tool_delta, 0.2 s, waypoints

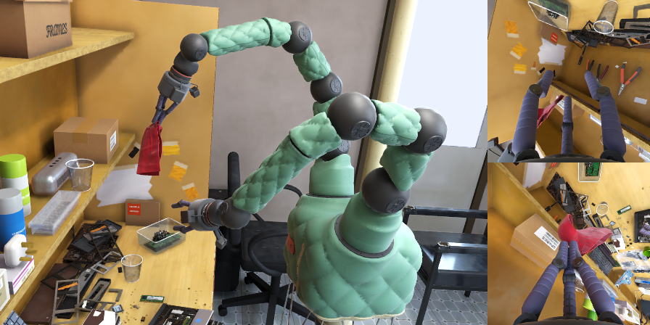R -232 336 1218, -42 90 9, 89 43 -13, 4. L -129 565 1053, -60 44 67, -25 69 -68, 57. Camera 829, 3 35 94, 100 -8 0

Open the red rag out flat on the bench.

R496538534490513543502 L500500500
